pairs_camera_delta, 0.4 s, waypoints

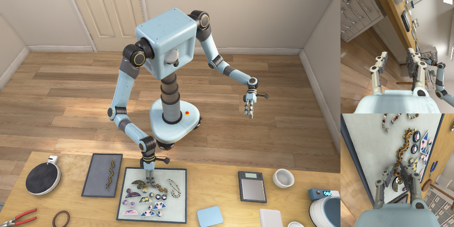R -100 365 1048, 5 93 36, -2 36 -93, 17. L 500 13 1232, -21 93 -29, -56 -36 -74, 50. Camera 1840, -6 -56 -83

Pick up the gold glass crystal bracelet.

R: position x=+0 y=+1 z=+1 rotation rx=+0.1 ry=-0.5 rz=-0.1 | L: position x=+0 y=+0 z=+0
